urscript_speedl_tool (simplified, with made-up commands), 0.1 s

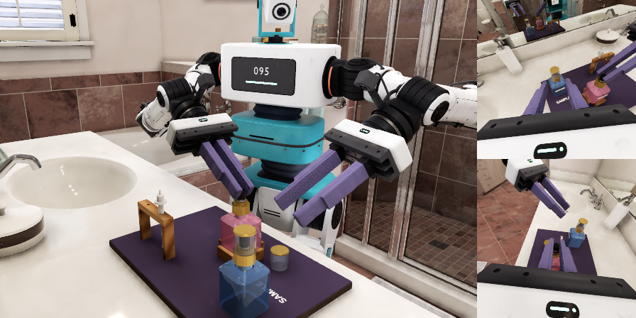R 6 257 629, 52 53 -67, -79 0 -61, 15. L 82 239 513, -77 55 -31, -38 0 93, 46. Base. Camera 1295, 0 31 95, 100 -1 0

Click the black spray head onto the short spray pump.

right: speedl(in_tool([-0.015, 0.000, 0.010, 0.00, -0.03, 0.00]), a=5)
right: rq_move(254)
left: speedl(in_tool([0.000, 0.000, 0.000, 0.00, 0.00, 0.00]), a=5)
left: rq_move(163)
set_base([0.000, 0.000, 0.00])
